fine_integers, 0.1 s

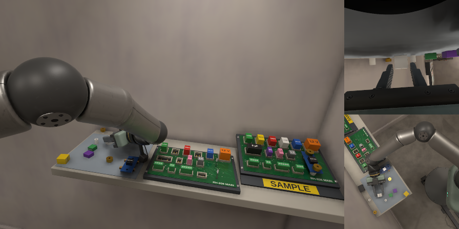R 584 162 31, -28 88 -39, -95 -30 0, 37. Base. Camera 323 -486 401, 61 70 -37, 77 -63 6
58427,16182,3085,-17586,12897,11741,3655,0,0,0

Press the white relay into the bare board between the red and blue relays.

58395,16287,4890,-19104,14028,10232,3655,-2,-2,0
